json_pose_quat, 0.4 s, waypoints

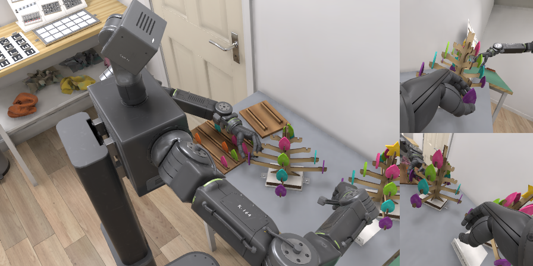R 448 -322 142, -10 27 -96, 78 62 10, 14, tips 10 28 104, 18 54 105, 4 54 105, -10 61 102, -23 63 92. L 378 16 95, -49 -77 -41, -76 61 -24, 22, tips 9 -21 105, 18 -55 105, 3 -55 104, -11 -61 102, -23 -63 92. Base. Camera -123 -820 1139, 27 68 -69, 87 -48 -13
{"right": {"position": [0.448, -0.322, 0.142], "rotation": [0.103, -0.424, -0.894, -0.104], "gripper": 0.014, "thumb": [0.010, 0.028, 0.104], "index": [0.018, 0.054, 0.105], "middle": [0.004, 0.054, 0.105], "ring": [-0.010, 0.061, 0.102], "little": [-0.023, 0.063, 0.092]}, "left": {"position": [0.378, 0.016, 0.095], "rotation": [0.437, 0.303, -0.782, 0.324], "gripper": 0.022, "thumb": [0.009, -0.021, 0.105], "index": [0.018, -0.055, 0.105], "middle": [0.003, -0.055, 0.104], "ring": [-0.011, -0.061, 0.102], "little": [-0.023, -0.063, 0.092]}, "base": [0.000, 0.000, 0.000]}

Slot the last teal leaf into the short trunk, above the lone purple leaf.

{"right": {"thumb": [0.010, 0.027, 0.104], "middle": [0.004, 0.055, 0.105]}, "left": {"gripper": 0.014, "thumb": [0.010, -0.028, 0.104], "index": [0.018, -0.054, 0.105], "ring": [-0.010, -0.062, 0.102], "little": [-0.023, -0.064, 0.092]}}
